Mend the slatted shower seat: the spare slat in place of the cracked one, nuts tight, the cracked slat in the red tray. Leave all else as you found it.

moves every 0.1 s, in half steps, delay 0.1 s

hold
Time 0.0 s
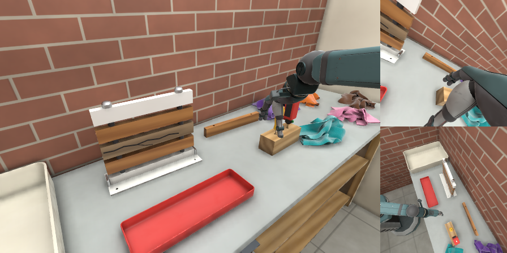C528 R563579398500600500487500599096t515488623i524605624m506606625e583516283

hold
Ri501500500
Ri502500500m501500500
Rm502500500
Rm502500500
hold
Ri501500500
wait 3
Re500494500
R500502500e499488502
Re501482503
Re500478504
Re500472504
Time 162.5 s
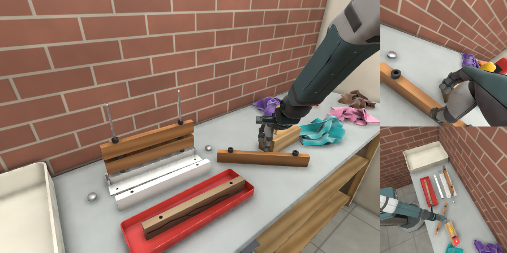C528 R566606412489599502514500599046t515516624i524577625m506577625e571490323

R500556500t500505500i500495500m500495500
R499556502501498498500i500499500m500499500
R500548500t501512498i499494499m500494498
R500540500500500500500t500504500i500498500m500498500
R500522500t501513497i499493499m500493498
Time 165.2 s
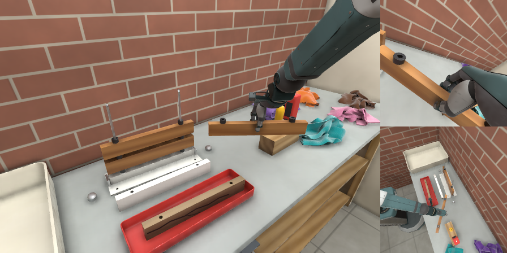C528 R555585412490599501505500600016t514532624i525562626m505563625e569483311

R409426498500482500500
R407428499500482500500
R405430497499482502500
R404432496499482502500
R402436496499482502500
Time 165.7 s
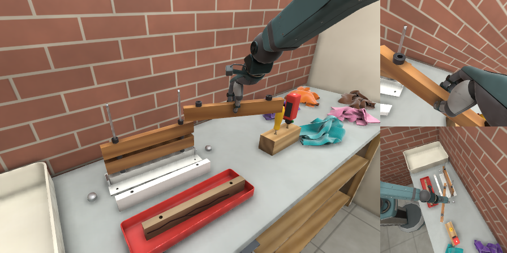C528 R533566411490599499489500599016t514532624i525562626m505563625e564480305

R399440497500482500500
R397444497500482500500
R395448496499482502500
R393452496499482502500
R391456495499482502500
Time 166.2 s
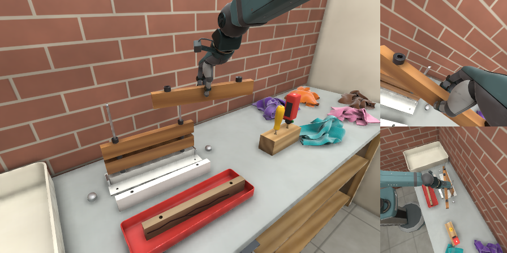C528 R508551411490599497474500596016t514532624i525562626m505563625e558482306

R390462494499482502500
R388466494501482502500
R388468494501484502500
R391470495500484500500
R402476496500486500500
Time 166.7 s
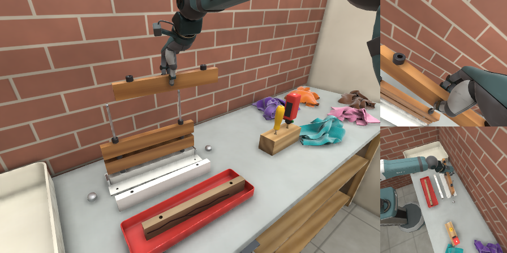C528 R480542410490599496459500591016t514532624i525562626m505563625e548487312

R418486496499490502500
R447510496501494502500
R474530497
R492528498500498500500
hold
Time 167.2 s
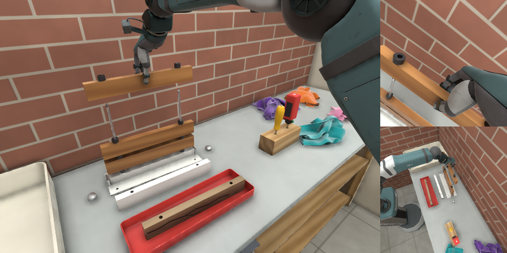C528 R463542409490599495452500587016t514532624i525562626m505563625e539494318

hold
hold
R501506498499502502500
R502516499497506503500
R502520499
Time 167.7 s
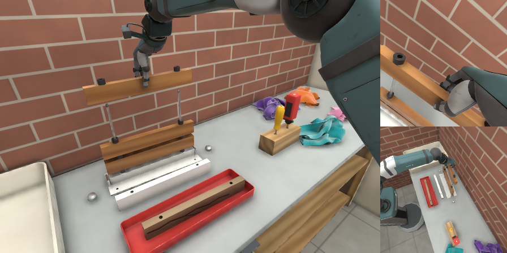C528 R462544409490599494452500588016t514532624i525562626m505563625e539494318

R502520501
R500518500
R500516500
R501510496
R504504495
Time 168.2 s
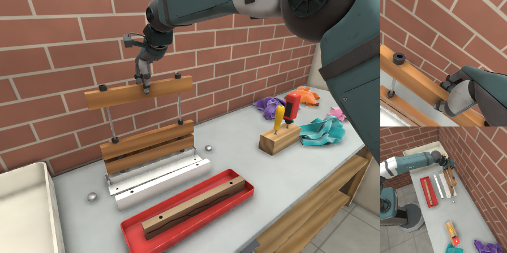C528 R462549409489599493453501589016t514532624i525562626m505563625e539494318

R502498499
R501498502
R499498504
R497498503
R498498499
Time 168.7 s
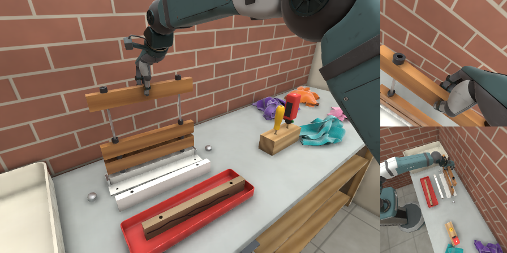C528 R462550409489599494453501589016t514532624i525562626m505563625e539494318

R499498496
R501498496
R502500499
R502504499t506532486i496481493
R502504501
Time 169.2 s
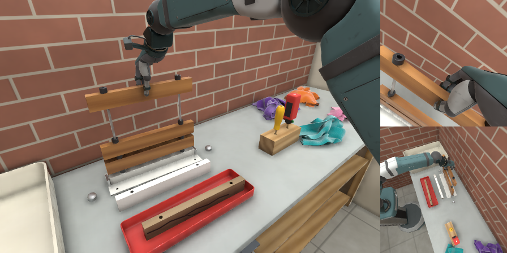C528 R462550409489599493453501588016t514532624i525562626m505563625e539494318

R500502500
hold
hold
hold
R502516501
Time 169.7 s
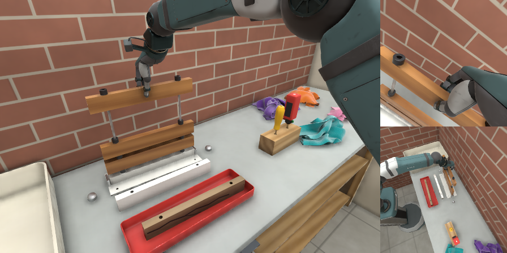C528 R462551409489599494453501588016t514531624i523562626m505563625e539494318

R501530502
R501538502
R502532501
R502528499
R500524500
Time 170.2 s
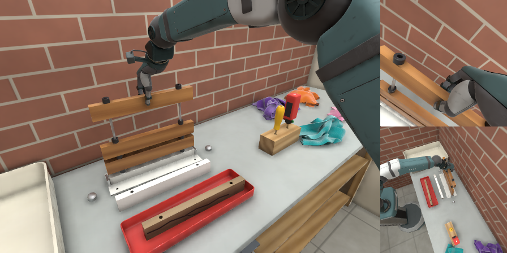C528 R462559409489599493453501588016t514531624i523562626m505563625e538495319

R500522500
R500522500
R502532501
R502546501
R501554498
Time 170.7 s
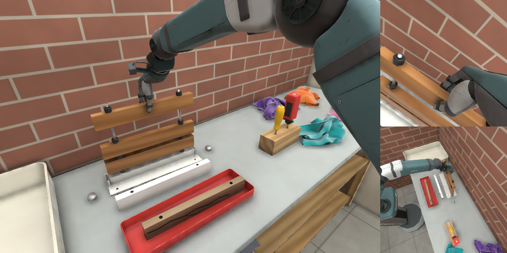C528 R462566409489599494453501588016t514531624i523562626m505563625e537496319

R501550498
R502540499
R502528501
R500514500
hold
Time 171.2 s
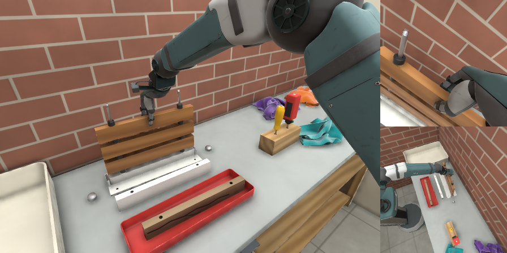C528 R462577409489599494453501588016t514531624i523562626m505563625e536498321

hold
R500502500t504527489i498485494m500488495
Rt501511497i499494498m500495498
Rt500499500i500501500m500501500
Rt500497500i500503500m500503500
Rt500496500i500505500m500505500
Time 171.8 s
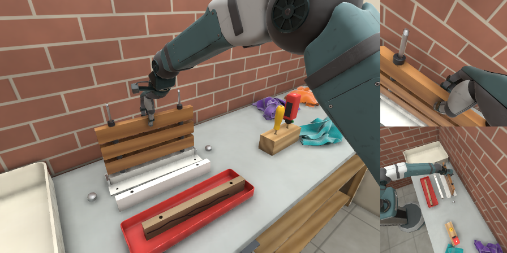C528 R462577409489599494453501588019t514530625i524563626m505564625e536498321

Rt501491500i500510500m500510500
Rt501493500i500507500m501507500
Rt501496500m501503500
Rm501499500
Ri500499500
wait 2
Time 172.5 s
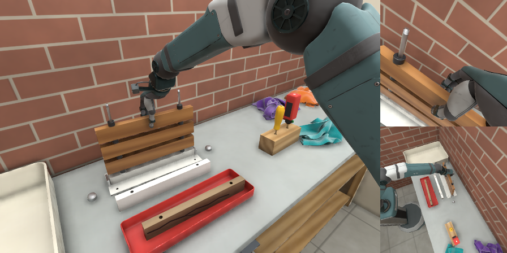C528 R462578409489599493453501589035t515522625i524572626m506571625e536498322

R502470501t500495500i500506500m500506500
R502440499
R507424489
R513436477500498500500
R522464456
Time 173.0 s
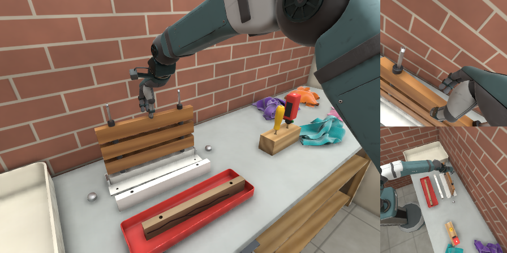C528 R463566407489599494453501588045t515517625i524577626m506577625e538496319

R533494439500496500500
R542520424
R545540421500496500500
R541560428501496498500
R533574441501496498500
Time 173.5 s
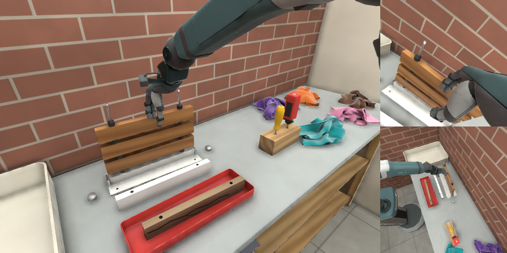C528 R473569391489599495451499587046t515517625i524577626m506577625e546485307

R522590458
R514600473
R506606485500498500500
R502604492
R501592496
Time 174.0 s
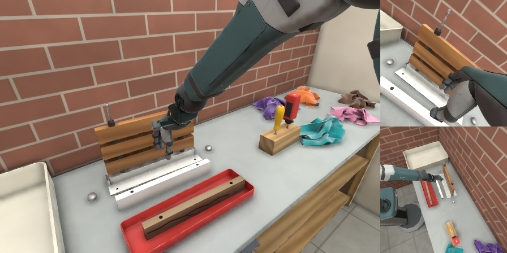C528 R477593382490599495449499586046t515517625i524577626m506577625e545486308

R502576499
R502544501500500500500
hold
R499500502
hold
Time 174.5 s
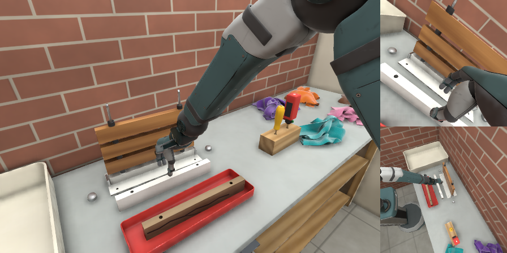C528 R477606382490599495449500586046t515517625i524577626m506577625e539491314

R500504500t501506500i500494500m500495500
R500520500
R500538500m500495500
R499554502t500504499i500497499m500499499
R499558502t500511498i500494499m500496499
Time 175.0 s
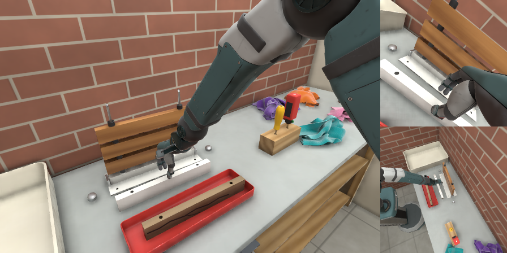C528 R477611382490599495449500586035t515522625i524572626m506572625e538493316

R500552500t499500500i501500500m500499500
R500540500t500497501i500502500
R500522500t500494501m500501501
Rt500497500i500501500
R502500501t500499500
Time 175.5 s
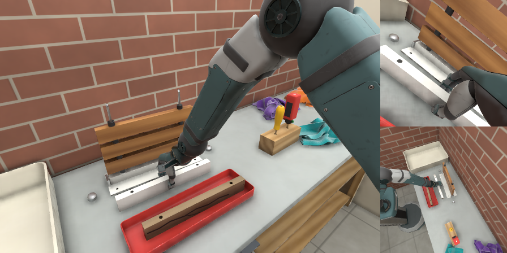C528 R477621382490599495449500586033t515523625i524571625m506571625e534499321

hold
Rt500505500i500495500m500495500
hold
Rt500505500i500495500m500495500
Rt500504500i500495500m500495500
Rt500504500i500495500m500495500
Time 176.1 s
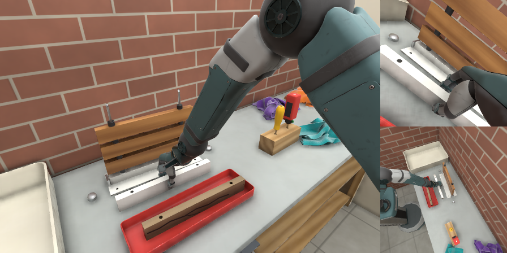C528 R477621382490599495449499586025t515527624i524566625m506566625e534499321

Rt500499500i500495500m500495500
Ri500495500m500497500
Rt501512497i499495499m500495498
Rt502526491i498491496m499491495
Rt504535486i497487494m499487493
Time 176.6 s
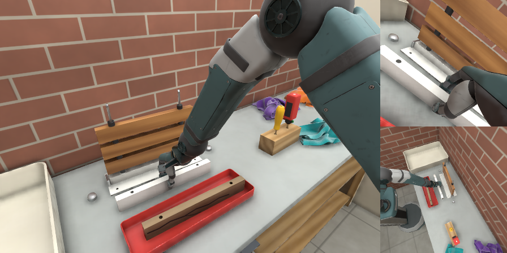C528 R477621383490599495449499586019t515527625i524561626m506561626e534499321

R500496500t504532487
R500472500i498485494m500485493
R500442500
R499412502500500500500t503531487
R499396502
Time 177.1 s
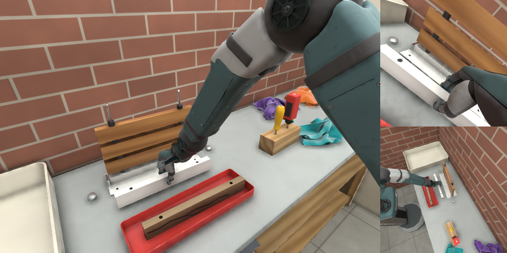C528 R477617382490599495449500586016t515530624i524561625m507561625e536497319

R497388503
R496386505
R495386509
R494388513
R491390516
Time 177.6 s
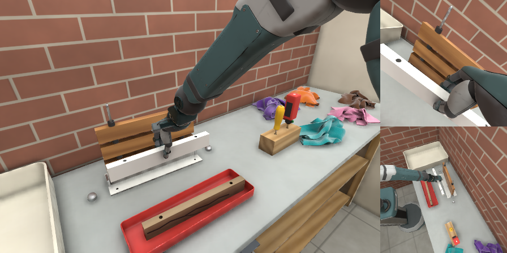C528 R476589384490599495449500586016t515530624i524561625m508562625e545486308

R488390522
R484394529
R480396536500500500500
R476400543
R472404550500502500500
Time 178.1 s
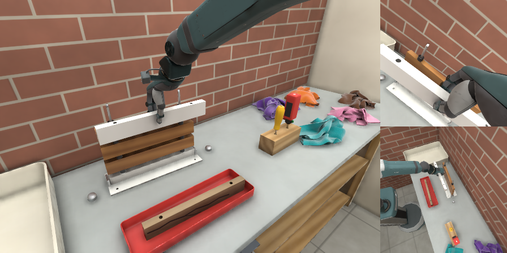C528 R473562390491599495449500586016t515530624i524561625m508562625e548483304

R468414557
R467424561500502500500
R467442559
R471460552t505531487
R480494536
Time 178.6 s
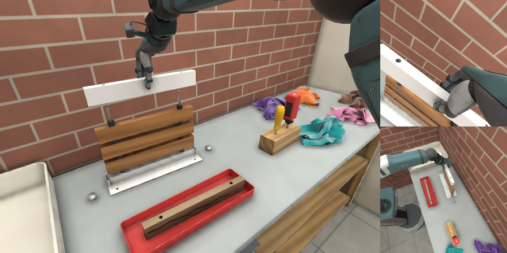C528 R465542404491599494451501587016t515530624i524561625m508562625e542490314

R491522518
R498524506
hold
R500498500
hold
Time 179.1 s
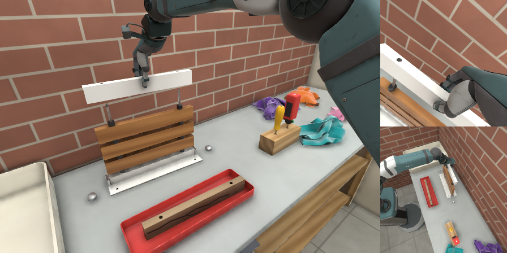C528 R462544409491599495451500587016t516530624i524561625m508561625e538494318

R501500498
R502506499499502502500
R504512501499504502500
R504518501
R502522501
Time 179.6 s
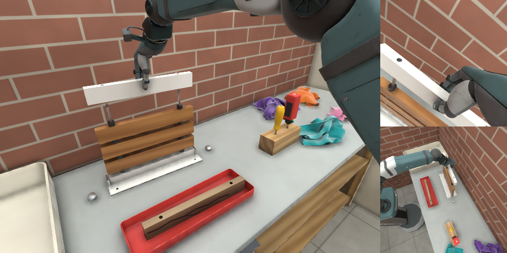C528 R462546409490599495452500588016t516530624i524561625m508561625e539494318

R500522500
R500518500
R501512496
hold
hold
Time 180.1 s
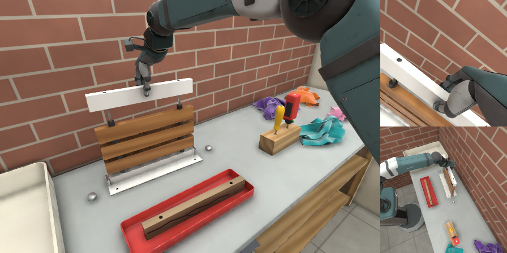C528 R462551409490599494452500588016t516530624i524561625m508561625e539494318

R501498502
R499498504
R497498503
hold
R499496496
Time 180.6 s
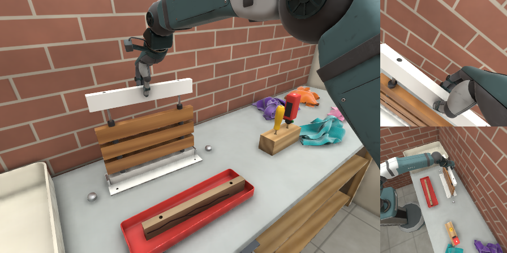C528 R462551409490599494452500588016t516530624i524561625m508561625e538495318

R501498496
R503500497
R502502499
R502504501
hold
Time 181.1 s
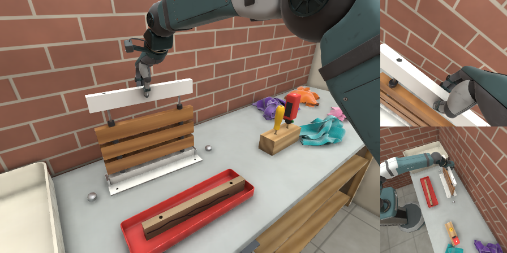C528 R462552409490599495452500588016t516530624i524561625m508561625e539494318

R500500500
hold
hold
R500522500
R500546500
R500552500
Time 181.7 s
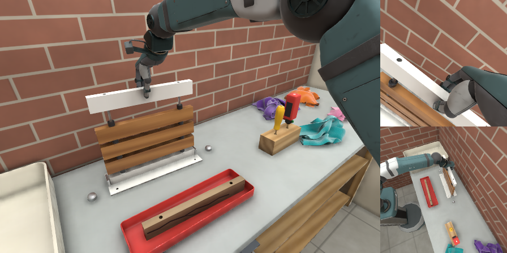C528 R462553409490599495452500588016t516530624i524561625m508561625e538494318

R500536500
R502516499
R502506499
hold
R500500500
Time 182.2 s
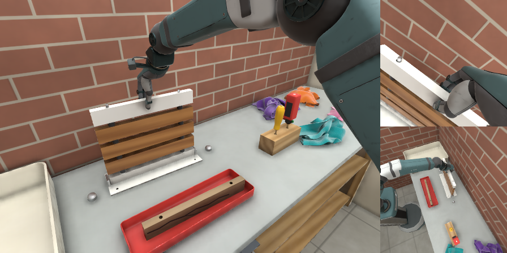C528 R462562409490599495452500588016t516530624i524561625m507561625e538495319

hold
R500502500t502518494i498492497m498491496
Rt500502500i500499500m500499500
Rt500498500i500502500m500502500
Rt500496500i500504500m501504500
Rt500492500i500509500m500509500
Ri500509500m499509500
Rt500496500i500505500m499505500
hold
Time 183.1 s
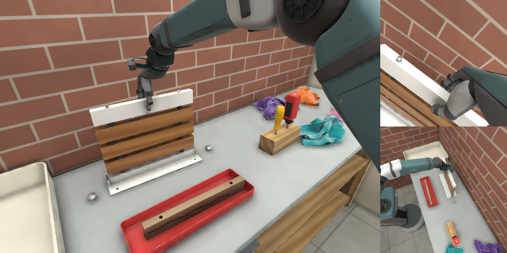C528 R462562409490599494452500588033t516523624i524570625m508570625e538495319

Ri499500500
Rt500501500
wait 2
R500464500t499495500i500505500m499505500
R497428497
R487410488502496501500
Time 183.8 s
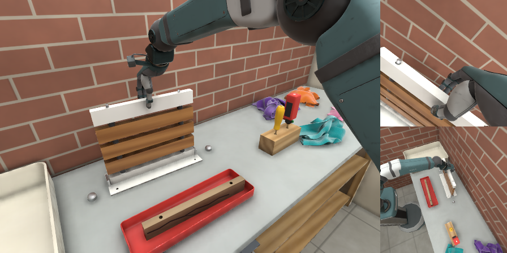C528 R462558409490599495452500588039t515520624i524574625m506574625e538495319

R470420475502490499500i500501500m500501500
R444446455502484499500
R425474440501480498500
R412492428501478498500
R409502425502478499500
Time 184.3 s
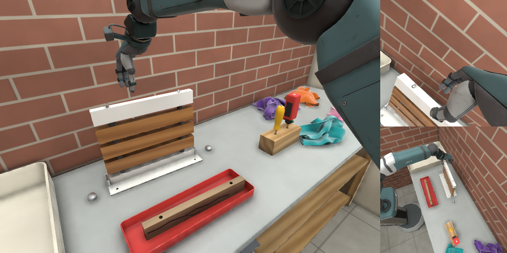C528 R450543399492600495442499581044t515517624i524576625m506576625e535494316

R407508425502476499500
R407514425502476499500
R408528427502478499500
R415544431502480501500
R433568442502484501500
